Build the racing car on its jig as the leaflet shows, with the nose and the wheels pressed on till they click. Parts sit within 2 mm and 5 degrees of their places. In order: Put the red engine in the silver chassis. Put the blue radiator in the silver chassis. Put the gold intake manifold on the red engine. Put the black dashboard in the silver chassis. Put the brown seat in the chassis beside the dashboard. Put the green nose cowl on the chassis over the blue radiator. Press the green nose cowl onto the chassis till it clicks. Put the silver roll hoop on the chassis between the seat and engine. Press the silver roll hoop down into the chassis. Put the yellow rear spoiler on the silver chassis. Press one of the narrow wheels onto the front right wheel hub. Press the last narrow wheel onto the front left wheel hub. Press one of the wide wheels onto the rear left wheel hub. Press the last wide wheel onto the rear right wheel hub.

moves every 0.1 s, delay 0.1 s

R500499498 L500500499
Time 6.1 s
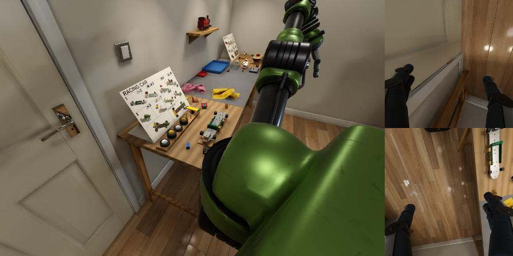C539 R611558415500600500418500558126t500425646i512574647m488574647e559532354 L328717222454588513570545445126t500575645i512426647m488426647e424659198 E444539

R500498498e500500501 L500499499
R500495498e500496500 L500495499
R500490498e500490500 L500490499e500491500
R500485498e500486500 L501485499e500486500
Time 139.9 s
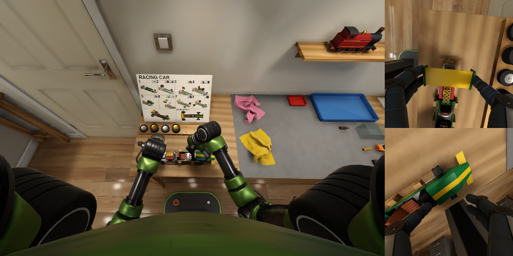C562 R507698310514595474588476458064t500459645i512540646m488540646e553656241 L453695315483599499503502600084t500550645i512449646m488449647e432651218 E500562

R501505499 L501503499
R501505499 L501504499
R501504499 L500504499
L500504500
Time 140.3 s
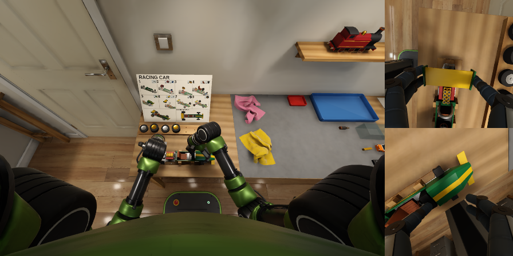C562 R507699310514596474588476458063t500460645i512540646m488540646e553656241 L453697315483599499503502600084t500550645i512449646m488449647e432651218 E500562

Rt500499501 L500504500
R502503499500500499500t500498501 L500504500
L500504499
Rt500497501 L500503499
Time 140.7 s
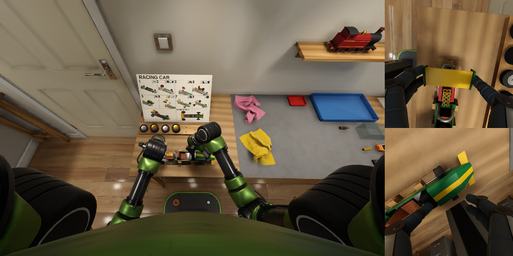C562 R507699310513596475588477458063t500460645i512540646m488540646e553656241 L453698315483599499503502600084t500550645i512449646m488449647e432651218 E500562

hold
hold
Rt500497501
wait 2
R501494499502497498500t500496501 Lt500491500i500508500m500507500
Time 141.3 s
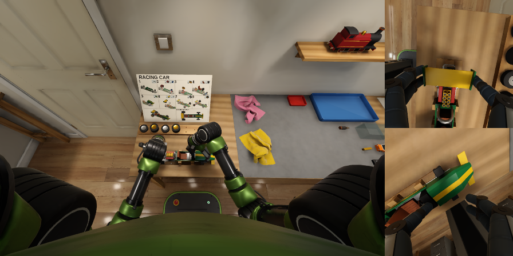C562 R507699310513596475588477458063t500460646i512540646m488540646e553656241 L453699315483599499503502600084t500550645i512449646m488449647e432651218 E500562

R500484499506492497500 Lt500499500i500500501m500500501
R496475500512485495500 L500499500t500502500i500498500m500498500
R493471502517479493500t500501499 L500496499t500503500i500497500m500497500
R489472505521475492500t500502499 L500485499500500500500t500504500i500497500m500497500
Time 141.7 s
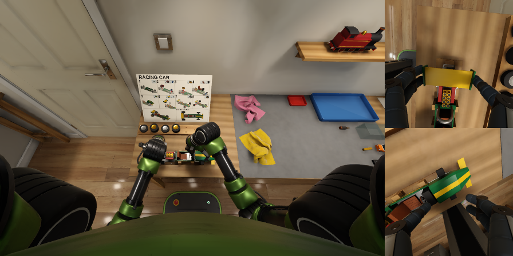C562 R507693310519597486592477467067t500456647i512540646m488540646e554656240 L453699315483599499503502600088t500551645i512447647m488447647e432651217 E500562

R486475509522472491500t500502499 L500475499499499499500t500509500i500493500m500493500
R483482512522471490500 L498471503497492493500t500507500i500496500m500495500
R482488514522471489500 L495475506495484486500m500497500
R481492515522471488500 L491485512493476480500
